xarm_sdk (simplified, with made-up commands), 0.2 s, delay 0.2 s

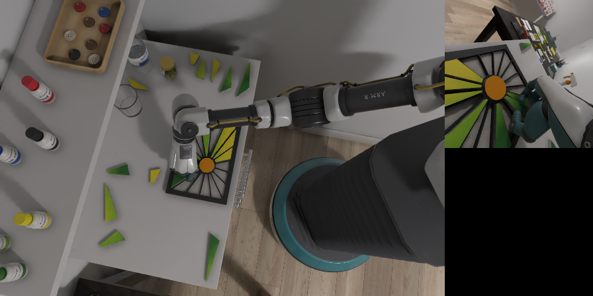R 577 -300 18, 26 -2 -97, 19 98 3, 8, tips 18 30 107, 18 62 108, 7 45 63, -10 43 55, -22 42 51. Base. Camera 529 -74 1038, -8 -23 -97, -94 33 -1
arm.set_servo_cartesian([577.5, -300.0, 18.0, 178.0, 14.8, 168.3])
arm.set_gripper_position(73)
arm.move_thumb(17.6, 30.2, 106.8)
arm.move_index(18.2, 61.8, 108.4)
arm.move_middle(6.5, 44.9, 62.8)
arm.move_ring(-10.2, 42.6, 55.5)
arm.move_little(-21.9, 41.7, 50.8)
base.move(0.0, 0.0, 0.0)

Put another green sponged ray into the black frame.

arm.set_servo_cartesian([577.6, -299.5, 17.0, 178.0, 14.5, 168.4])
arm.set_gripper_position(88)
arm.move_thumb(17.7, 27.6, 107.4)
arm.move_index(18.2, 64.2, 108.4)
arm.move_middle(6.5, 45.0, 62.7)
arm.move_ring(-10.3, 42.9, 55.2)
arm.move_little(-21.5, 41.7, 50.8)
base.move(0.0, -0.1, 0.0)
